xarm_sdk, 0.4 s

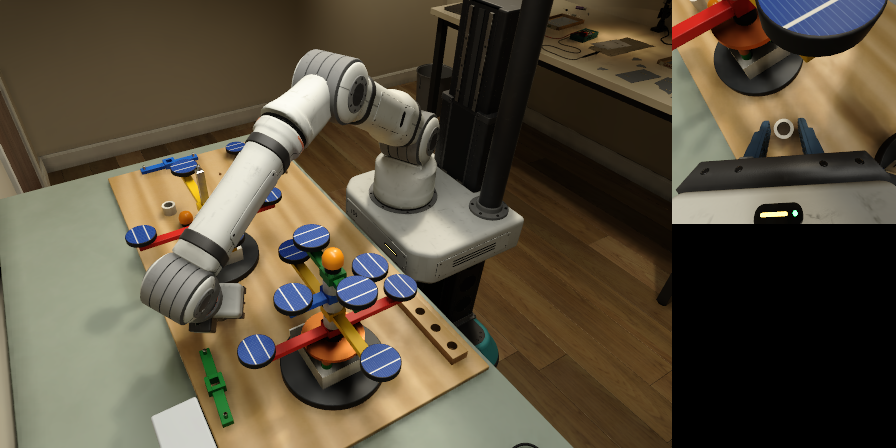R 589 209 878, -30 -50 -81, -86 51 0, 39. Camera 708 792 1508, -39 -67 -63, -87 50 0
arm.set_servo_cartesian([589.1, 208.6, 878.0, -179.9, -35.8, -121.0])
arm.set_gripper_position(299)

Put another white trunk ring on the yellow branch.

arm.set_servo_cartesian([589.2, 208.7, 877.6, -179.9, -35.8, -121.0])
arm.set_gripper_position(0)
